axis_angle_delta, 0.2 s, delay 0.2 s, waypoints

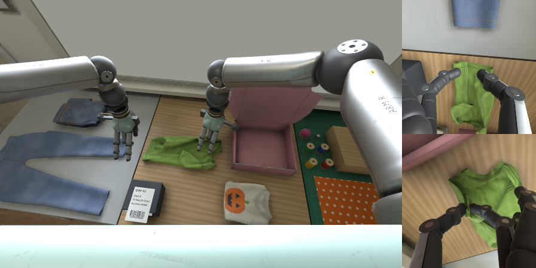R 535 -49 97, -4 2 -100, -90 43 5, 1, tips 0 -11 144, 23 78 145, 0 7 144, -23 84 143. L 514 278 112, -8 2 -100, 99 -15 -8, 25, tips 0 22 145, 23 -103 129, 0 -21 146, -23 -101 130. Base. Head 0 57. Camera 126 1 749, 54 0 -84, 0 -100 0

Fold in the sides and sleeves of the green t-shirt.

right position: 0.4 0.0 0.3; gripper: 0.0; thumb: 0.0 1.4 -0.6; index: 0.0 0.0 0.0; middle: 0.0 -1.8 -0.9; ring: 0.0 0.6 -0.3
left position: 0.0 0.0 0.0; rotation: -0.69 -0.72 0.04 0.5; gripper: 2.5; thumb: 0.0 0.0 0.0; index: 0.0 0.1 0.0; middle: 0.0 0.1 0.0; ring: 0.0 -0.1 -0.1
base: -0.1 0.0 0.0
